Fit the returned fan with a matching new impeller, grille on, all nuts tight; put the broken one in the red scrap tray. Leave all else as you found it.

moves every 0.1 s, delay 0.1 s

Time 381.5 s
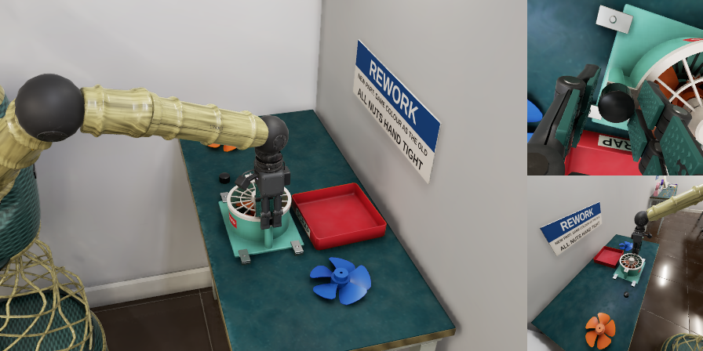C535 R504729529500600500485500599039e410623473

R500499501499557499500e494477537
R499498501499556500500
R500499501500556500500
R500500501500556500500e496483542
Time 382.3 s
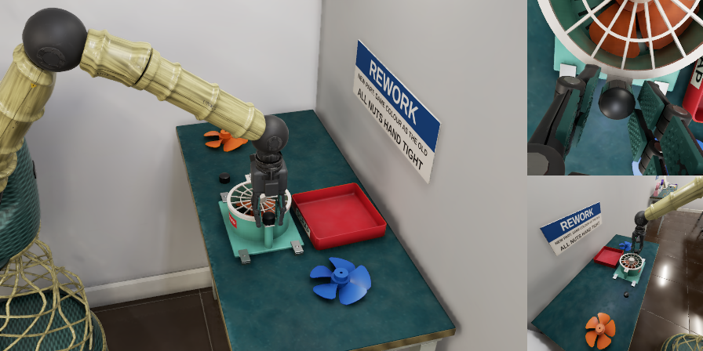C535 R504729528500600500600500504039e406607508

R500500501500556500500
R500500500500556500500
R499499501499551500500e499500545
R499499502499542500500
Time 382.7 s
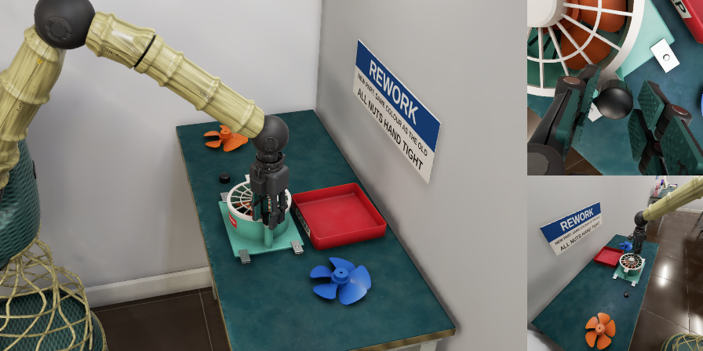C535 R504729528500600500570501428039e405605529

R500500500500529499500e499503532
R500500499500514499500
hold
hold
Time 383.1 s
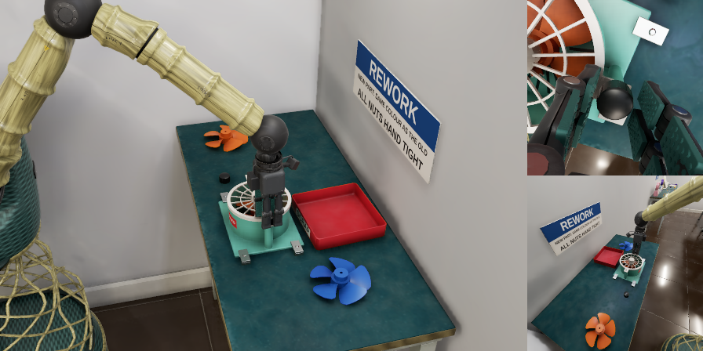C535 R504729529500600500531500405039e405606542

R500500500500499500487
hold
hold
hold
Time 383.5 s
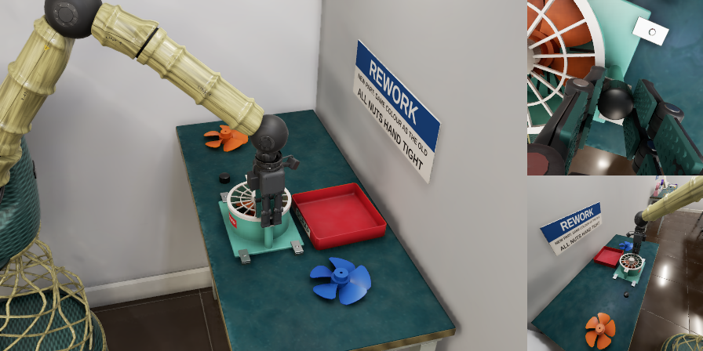C535 R504729529500600500532500405029e405606542

R499500500500500500496
hold
hold
R500500500500486501500
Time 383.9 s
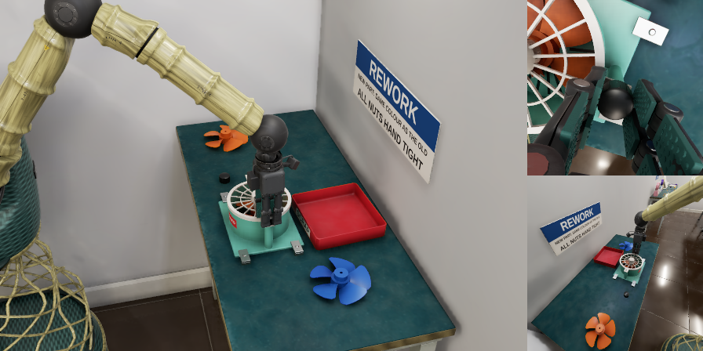C535 R504729529500600500532500405028e405605542

R500500500500471501500
R499500500500458500500
R499500500500449500500e500498454
R499500500500445500500
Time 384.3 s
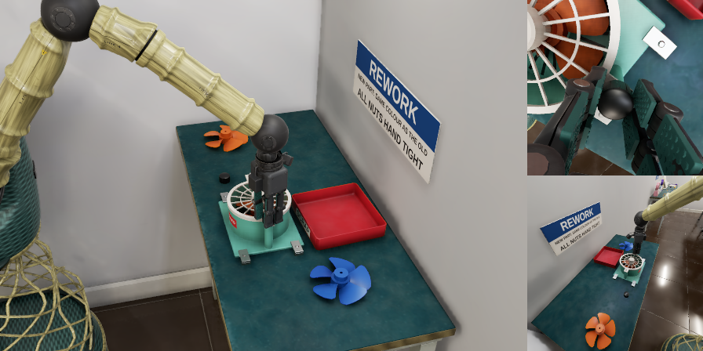C535 R504729529500600500565500424028e405605534

R499500500501444501500
R499500500501444501500e503506449
R499500500501443501500
R499500499501443501500e504512448
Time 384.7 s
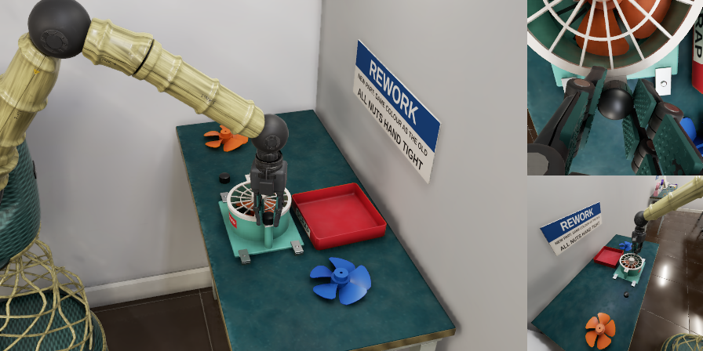C535 R504729529500600499600500495028e405605513

R499500499501444501500
R499500499500444501500e505518452
R499500499500445501500
R499500499500444501500e506523456
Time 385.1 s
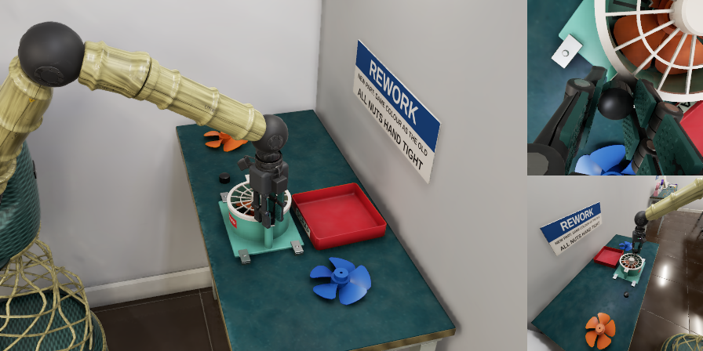C535 R504729529501600500570500572028e407611493

R499500499500443501500
R499500499500443501500e507525462
R499500499500444501500
R499500498500445501500e507526468
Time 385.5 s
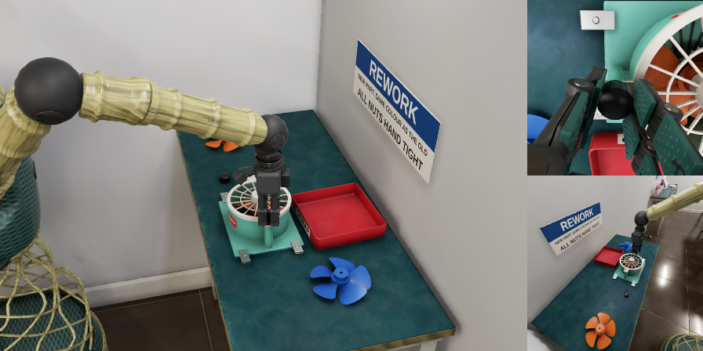C535 R504729529501600500493500600028e409621476

R498500498499444501500
R498500498499444501500e507527473
R499500498500443501500
R499500498500444501500
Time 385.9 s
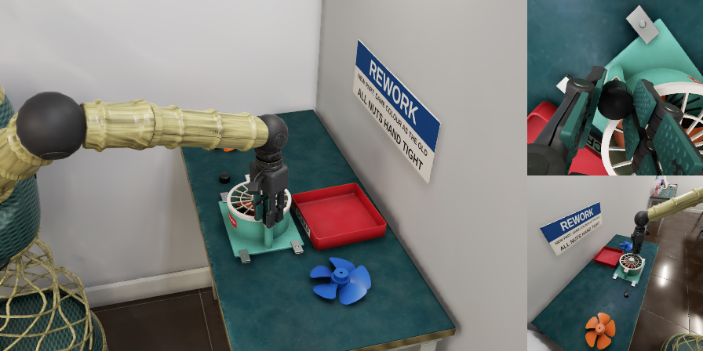C535 R504729529501600500422501562028e411631464

R499500498500444501500e506523482
R499500498499445501500
R499500497499446501500e505521486
R499501497500446501500
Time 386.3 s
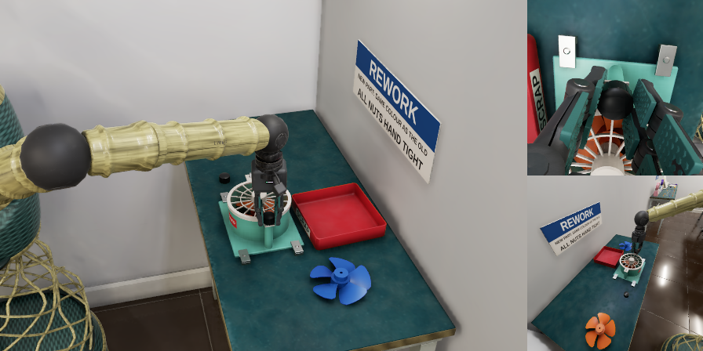C535 R504729529501600500401501485028e414641456

R499501497500446501500
R499501497499447501500e504517490
R499501497499446500500
R499501497499452501500
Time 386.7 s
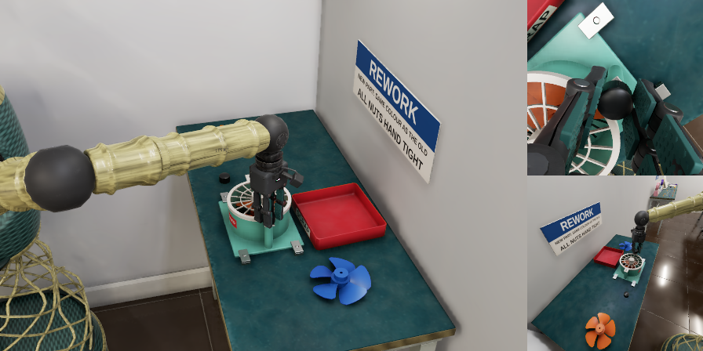C535 R504729529500600500442501419028e415648451

R499501497499461501511e503511495
R499501498499476500500
hold
R499499501
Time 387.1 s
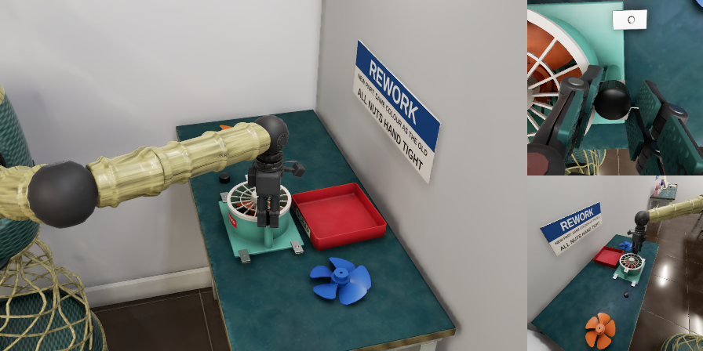C535 R504729528500600500495500400040e416653448

hold
R499499501500509501500
R500500500500523500500
R500500501500537500500e498491505
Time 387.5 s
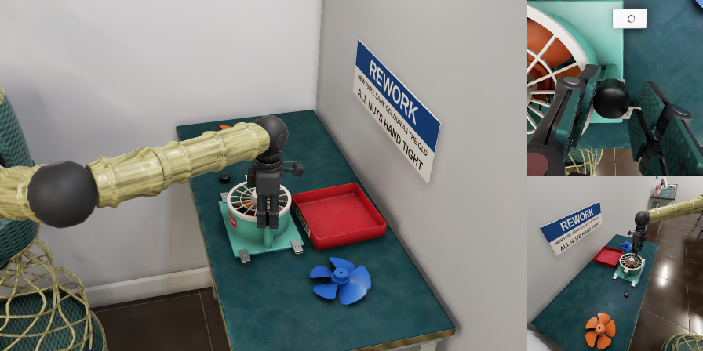C535 R504729528500600500492500400039e416653449

R499499501500547500500
R499499500500552500500e497486508
R500499500499554500500
R499499501499553500500e497484510
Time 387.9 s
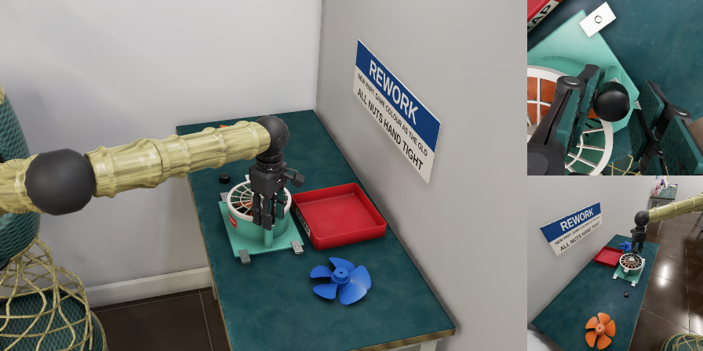C535 R504729528500600500433500426039e415648451

R500498501499553499500
R499500500500555499500
R500499501500555499500e495480515
R500499501500556500500
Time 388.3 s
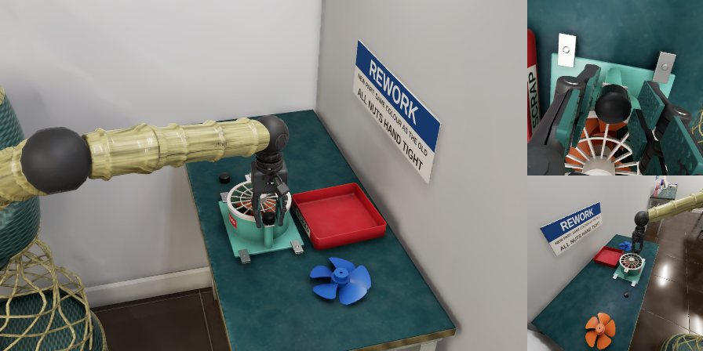C535 R504729528500600500400500496039e413640457

R500499501500556500500e495478519
R499498501500556500500
R499499501500556500500e495477524
R500499500499556500500
